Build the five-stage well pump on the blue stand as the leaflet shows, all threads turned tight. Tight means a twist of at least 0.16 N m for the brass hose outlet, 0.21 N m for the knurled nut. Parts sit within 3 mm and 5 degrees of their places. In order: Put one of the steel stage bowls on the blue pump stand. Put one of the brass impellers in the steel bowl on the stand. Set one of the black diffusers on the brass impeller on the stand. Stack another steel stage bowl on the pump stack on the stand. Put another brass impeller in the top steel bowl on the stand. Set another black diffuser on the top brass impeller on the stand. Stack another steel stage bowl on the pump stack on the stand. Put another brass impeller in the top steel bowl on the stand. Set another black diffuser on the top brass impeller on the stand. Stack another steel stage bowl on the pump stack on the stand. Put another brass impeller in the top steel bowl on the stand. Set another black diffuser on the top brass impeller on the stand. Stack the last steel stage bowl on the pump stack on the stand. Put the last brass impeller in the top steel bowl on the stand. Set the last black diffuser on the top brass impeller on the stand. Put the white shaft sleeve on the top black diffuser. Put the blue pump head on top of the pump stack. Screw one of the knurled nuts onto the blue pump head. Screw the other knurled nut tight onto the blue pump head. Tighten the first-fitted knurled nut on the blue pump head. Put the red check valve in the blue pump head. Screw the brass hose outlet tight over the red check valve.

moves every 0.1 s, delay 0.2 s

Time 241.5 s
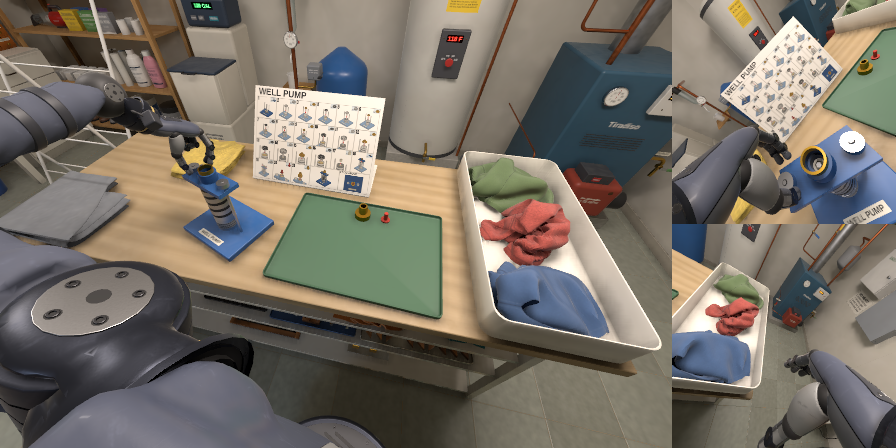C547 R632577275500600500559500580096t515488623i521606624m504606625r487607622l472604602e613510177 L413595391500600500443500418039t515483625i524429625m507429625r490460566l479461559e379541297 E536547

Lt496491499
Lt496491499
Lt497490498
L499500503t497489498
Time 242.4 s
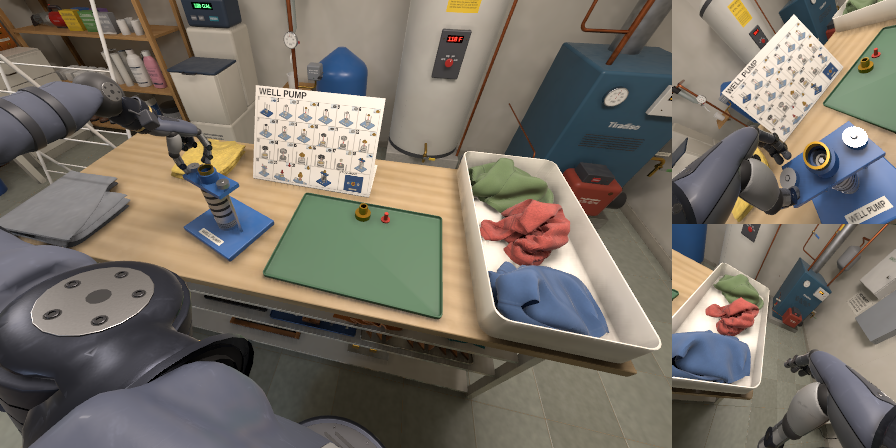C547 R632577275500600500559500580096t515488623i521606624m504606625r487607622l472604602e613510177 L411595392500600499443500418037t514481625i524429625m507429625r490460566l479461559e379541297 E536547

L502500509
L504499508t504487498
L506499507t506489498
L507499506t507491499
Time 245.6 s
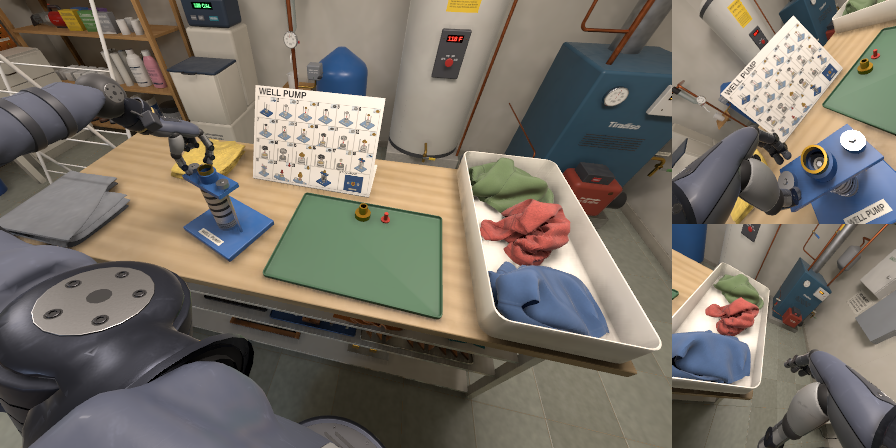C547 R632577275500600500559500580096t515488623i521606624m504606625r487607622l472604602e613510177 L413595391500600500443500418039t516483625i524429625m507429625r490460566l479461559e379541297 E536547

L499500507t496490499
L500500507t499489499
L501500508t501489499
L503499508t503489498
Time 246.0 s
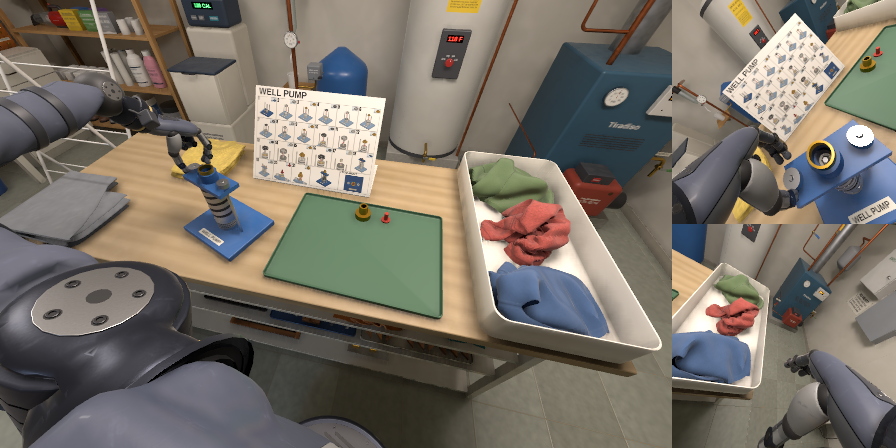C547 R632577275500600500559500580096t515488623i521606624m504606625r487607622l472604602e613510177 L411595393500600500443500418039t511483625i524429625m507429625r490460566l479461559e380542298 E536547

L504499507t505489498
L506500506t506489498
L507499505t507491499
L508499504t508492499
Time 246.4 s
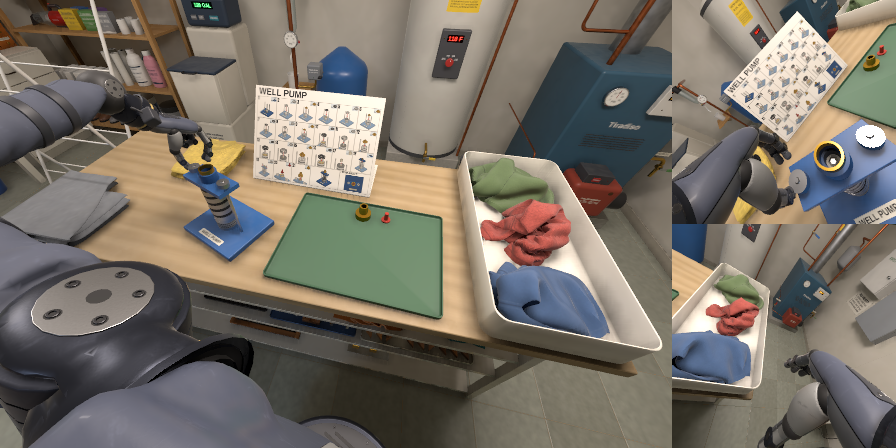C547 R632576275500600500559500580096t515488623i521606624m504606625r487607622l472604602e613510176 L410595396500600500443500418034t509478624i524429625m507429625r490460566l479461559e381543300 E536547

L509499503t509494500
L510499502t510496500
L509500500t510499501
L508501498t509503501
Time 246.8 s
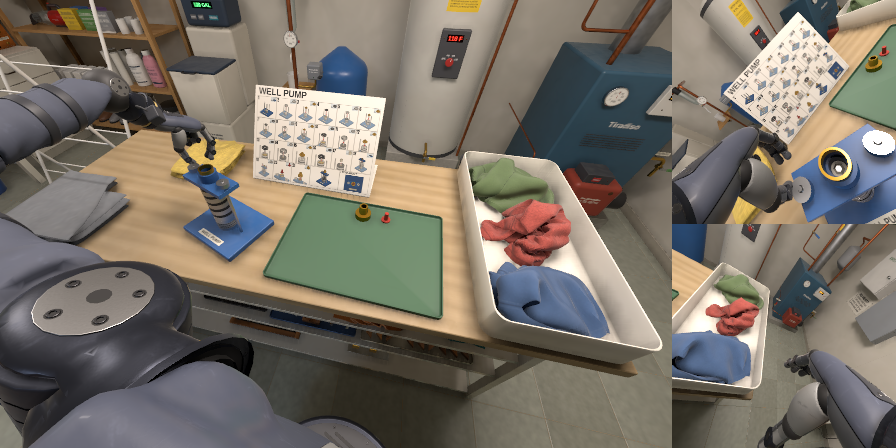C547 R632577275500600500559500580096t515488623i521606624m504606625r487607622l472604602e613510176 L412595398500600500443500418027t510471623i524429625m507429625r490460566l479461559e381543302 E536547

L506501497t507506501
L505500497t503507501
L504500497t500508501
L503500496t498508501
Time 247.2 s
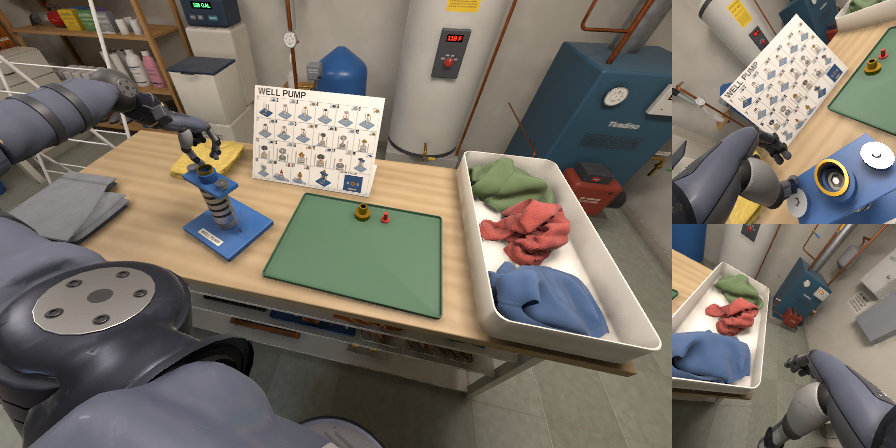C547 R632577275500600500559500580096t515488623i521606624m504606625r487607622l472604602e613510176 L415595398500600500443500418025t520469623i524429625m507429625r490460566l479461559e381543302 E536547

L503500495t497508501
L502500494t497509502
L500500493t496509501
L499501494t496508501
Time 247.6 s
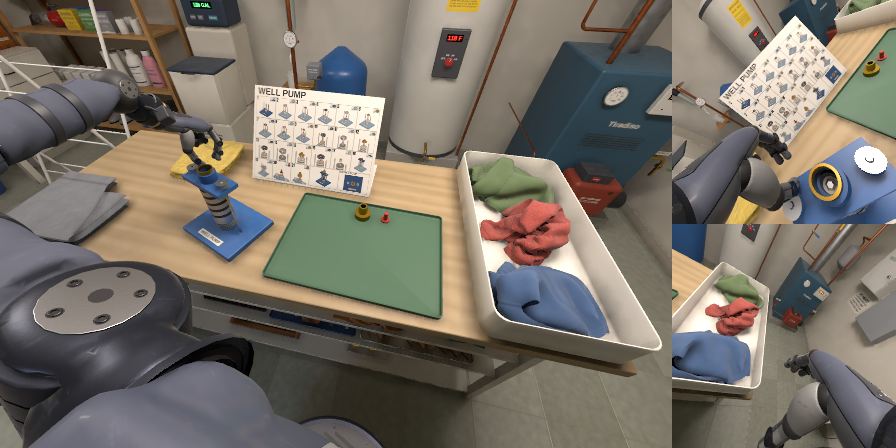C547 R632577275500600500559500580096t515488623i521606624m504606625r487607622l472604602e613510176 L417595396500600500443500418029t520473624i524429625m507429625r490460566l479461559e381543301 E536547

L498501494t495507501
L496501494t495507501
L495501494
L494501495t494506500
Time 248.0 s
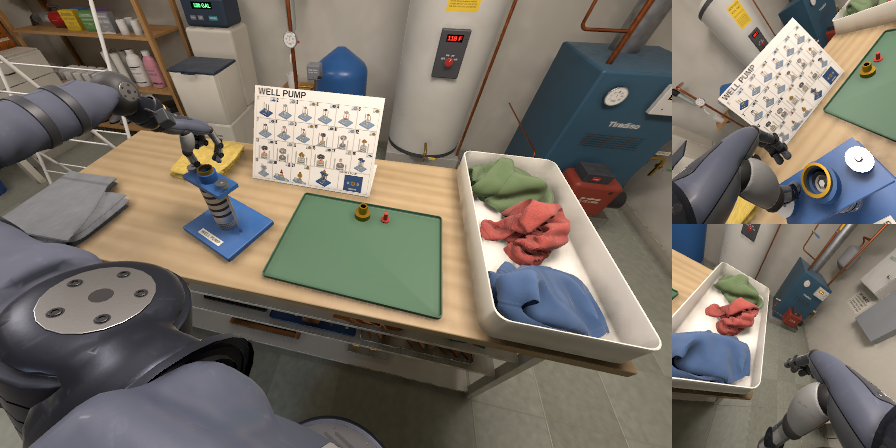C547 R632577275500600500559500580096t515488623i521606624m504606625r487607622l472604602e613510176 L417595394500600500443500418033t518477624i524429625m507429625r490460566l479461559e380542299 E536547

L492500496
L492500498t494505500
L492500499
L491500499
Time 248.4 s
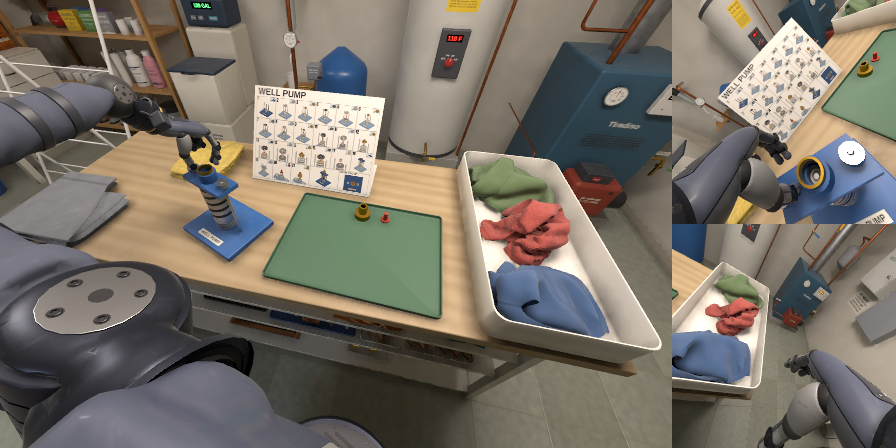C547 R632577275500600500559500580096t515488623i521606624m504606625r487607622l472604602e613510176 L416595392500600500443500418034t517478625i524429625m507429625r490460566l479461559e379541297 E536547

L491500500t493503499
L491500502
L491500503t492501499
L491500500t492499499
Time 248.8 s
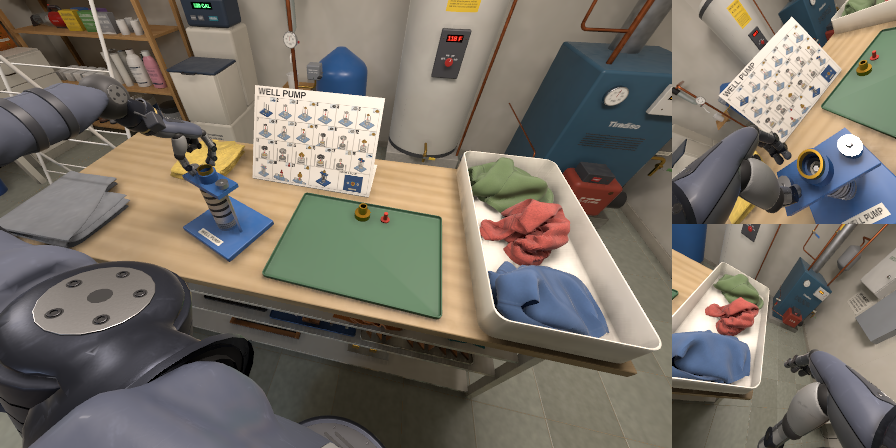C547 R632577275500600500559500580096t515488623i521606624m504606625r487607622l472604602e613510176 L414595391500600500443500418037t517481625i524429625m507429625r490460566l479461559e379541297 E536547

L492500496t493496499
L495500494500496500500t499495499
L497500495500489500500t504496500e497496489
L499500497500477500500t505498500
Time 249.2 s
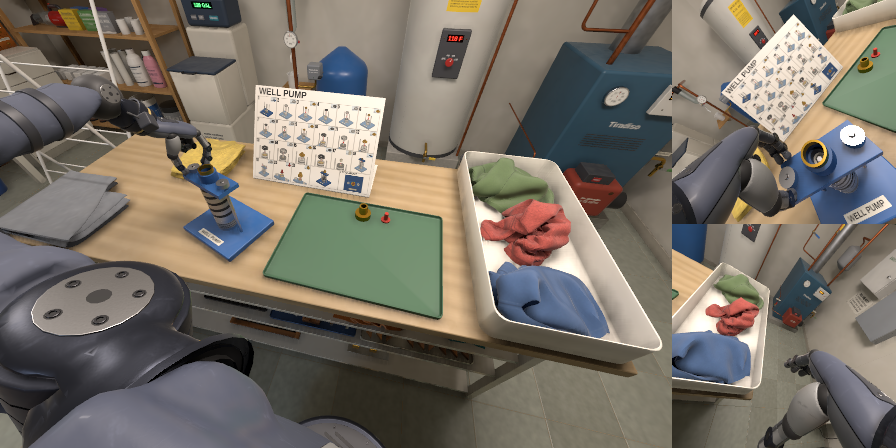C547 R632577275500600500559500580096t515488623i521606624m504606625r487607622l472604602e613510176 L411595390500600500443500418037t509481624i524429625m507429625r490460566l479461559e379541295 E536547

L499500499500468500500
L500500499500467500500
L501499500501468500500
L501500501501468500500e504493506
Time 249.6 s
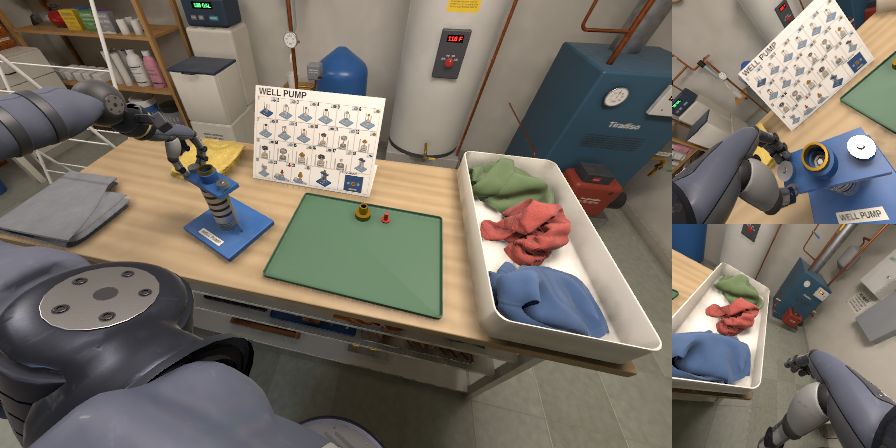C547 R632577275500600500559500580096t515488623i521606624m504606625r487607622l472604602e613510176 L410596389500600500471500404034t514478624i524429625m507429625r490460566l479461559e378536291 E536547

L500500500500468500500
L500500500500465500500
L500500501500463500500
L501500501500475500500
